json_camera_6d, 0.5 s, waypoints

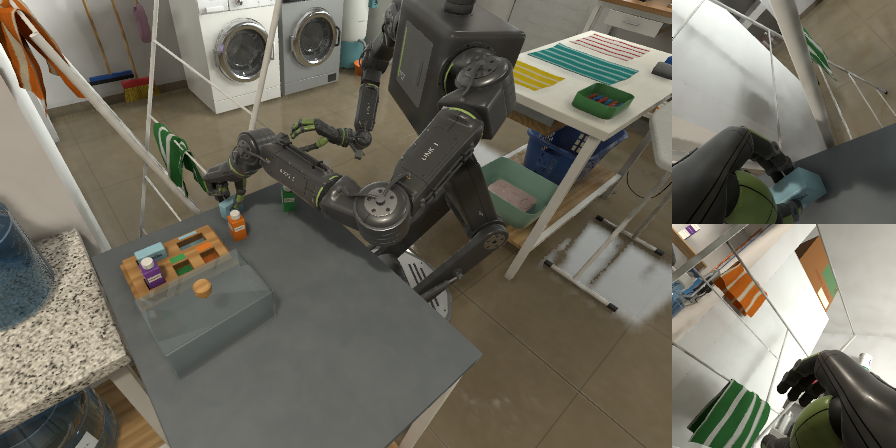R -126 -275 1242, -91 38 13, -35 -61 -71, 45, tips 15 17 125, 21 77 125, 4 77 125, -12 77 122, -28 79 110. L -259 -55 904, -13 78 61, 83 43 -37, 18, tips 15 -29 124, 24 -62 126, 7 -63 125, -10 -41 58, -21 -41 53. Base. Camera 1495, 6 -72 -70
{"right": {"position": [-0.126, -0.275, 1.242], "rotation": [0.194, 0.691, -0.696, -0.354, -0.613, -0.707], "gripper": 0.045, "thumb": [0.015, 0.017, 0.125], "index": [0.021, 0.077, 0.125], "middle": [0.004, 0.077, 0.125], "ring": [-0.012, 0.077, 0.122], "little": [-0.028, 0.079, 0.110]}, "left": {"position": [-0.259, -0.055, 0.904], "rotation": [0.548, -0.460, 0.699, 0.827, 0.427, -0.366], "gripper": 0.018, "thumb": [0.015, -0.029, 0.124], "index": [0.024, -0.062, 0.126], "middle": [0.007, -0.063, 0.125], "ring": [-0.010, -0.041, 0.058], "little": [-0.021, -0.041, 0.053]}, "base": [0.000, 0.000, 0.000]}

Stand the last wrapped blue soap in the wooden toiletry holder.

{"right": {"position": [-0.126, -0.275, 1.242], "rotation": [0.194, 0.692, -0.696, -0.352, -0.613, -0.707], "gripper": 0.045, "thumb": [0.015, 0.017, 0.125], "index": [0.021, 0.077, 0.125], "middle": [0.004, 0.078, 0.125], "ring": [-0.012, 0.078, 0.122], "little": [-0.028, 0.079, 0.110]}, "left": {"position": [-0.258, -0.078, 0.878], "rotation": [0.558, -0.455, 0.694, 0.820, 0.433, -0.374], "gripper": 0.004, "thumb": [0.018, -0.052, 0.116], "index": [0.022, -0.050, 0.122], "middle": [0.006, -0.052, 0.121], "ring": [-0.010, -0.043, 0.056], "little": [-0.021, -0.041, 0.051]}, "base": [0.000, 0.000, 0.000]}
